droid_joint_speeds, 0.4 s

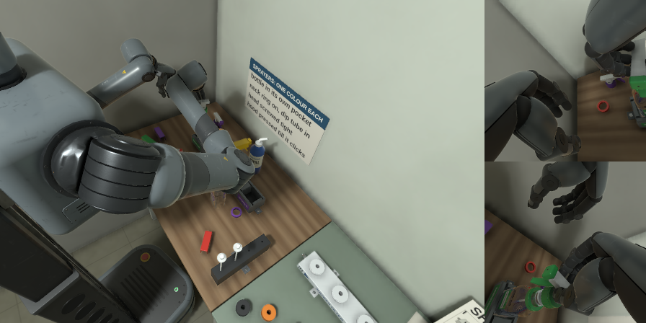R joints 49 18 -62 93 29 -62 13, 567 130 251, 24 -11 -97, 49 87 3, 12, tips 17 32 123, 25 61 124, 6 61 124, -13 57 121. L joints 4 21 -14 120 3 -85 31, 532 254 254, 0 1 -100, -98 -18 -1, 39, tips 17 -19 123, 26 -75 125, 6 -74 125, -15 -75 121. Torso joints 785. Base. Camera -6 -488 907, 54 35 -77, 63 -77 9

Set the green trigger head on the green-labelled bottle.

[0.00, -0.03, -0.04, -0.04, -0.06, 0.01, 0.02, 1.00, 0.000, 0.000, 0.000, 0.000, 0.000, 0.000, 0.000, 0.000, 0.000, 0.000, 0.000, 0.000, 0.00, 0.00, 0.00, 0.00, 0.00, 0.00, 0.00, 0.60, 0.000, 0.000, 0.000, 0.000, 0.000, 0.000, 0.000, 0.000, 0.000, 0.000, 0.000, 0.000, 0.000, 0.000, 0.000, 0.000]
